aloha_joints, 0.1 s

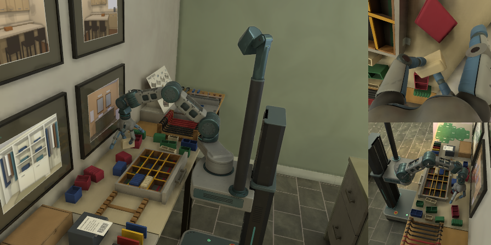R joints 55 -62 46 71 19 63 17, 632 -143 876, -1 -15 -99, 89 -45 6, 32, tips 0 -24 158, 115 0 145, 0 27 158, -115 0 145. Torso joints 563. Base. Camera -83 1344 1749, 22 -88 -41, -96 -28 7
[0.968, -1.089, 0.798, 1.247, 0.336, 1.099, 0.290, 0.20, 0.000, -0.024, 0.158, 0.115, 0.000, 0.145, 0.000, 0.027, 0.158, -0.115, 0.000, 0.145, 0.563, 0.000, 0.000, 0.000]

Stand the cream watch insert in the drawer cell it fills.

[1.101, -1.261, 0.625, 1.467, 0.303, 1.037, 0.200, 0.11, 0.000, -0.020, 0.156, 0.115, 0.000, 0.145, 0.000, 0.021, 0.156, -0.115, 0.000, 0.145, 0.563, 0.000, 0.000, 0.000]
